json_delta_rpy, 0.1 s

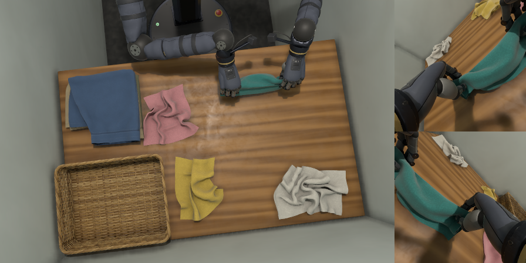R 535 76 71, 9 1 -100, 99 11 9, 4, tips 16 43 121, 17 63 125, 4 62 125, -13 56 122, -27 56 109. L 545 276 71, 8 -2 -100, -97 24 -8, 6, tips 21 -43 122, 20 -65 127, 5 -61 126, -12 -55 122, -28 -56 109. Base. Camera 784 -112 1169, -9 2 -100, 19 98 0

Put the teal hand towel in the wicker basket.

{"right": {"grip": 0.00}, "left": {"grip": 0.00}}
